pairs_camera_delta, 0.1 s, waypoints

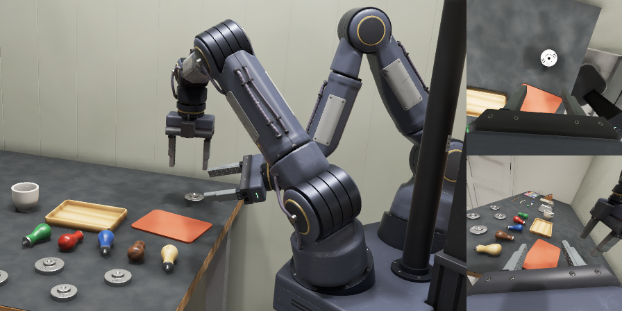R -47 64 1503, -96 14 23, 9 -65 76, 70. L -108 18 1652, -6 95 32, 99 9 -8, 70. Camera 684, 7 -94 -33

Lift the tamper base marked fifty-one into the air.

R: position x=-24 y=+25 z=-27 rotation rx=-16.4 ry=-1.7 rz=+18.6 | L: position x=+13 y=+20 z=+59 rotation rx=-0.6 ry=+9.1 rz=+3.3
